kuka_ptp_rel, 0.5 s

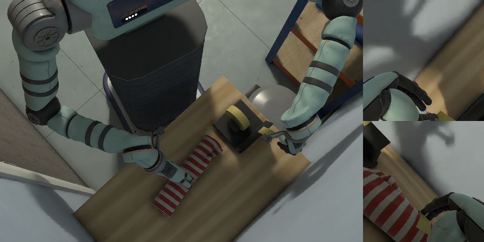R joints 13 26 -31 108 41 -71 40, 430 -109 54, 5 13 -99, 92 39 10, 61, tips 13 4 105, 18 77 106, 3 77 105. L joints 68 49 -74 89 99 -90 97, 484 174 139, -46 -11 -88, -85 -22 47, 14, tips 13 -26 104, 18 -53 105, 4 -53 105. Torso joints 374. Base. Camera 533 -165 1335, -18 10 -98, 48 88 0

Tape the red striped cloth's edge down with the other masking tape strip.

R: PTP_REL {A1 4.10, A2 -2.25, A3 -1.08, A4 -6.46, A5 3.13, A6 -3.72, A7 0.80}
R: GRIP(52.5)
R: SET_thumb({thumb_x 0.0, thumb_y 7.9, thumb_z -0.1})
R: SET_index({index_x -0.1, index_y -5.6, index_z -0.2})
R: SET_middle({middle_x -0.2, middle_y -6.5, middle_z -0.3})
L: PTP_REL {A1 -1.00, A2 0.22, A3 -0.70, A4 1.95, A5 -1.52, A6 0.68, A7 2.60}
L: GRIP(14.8)
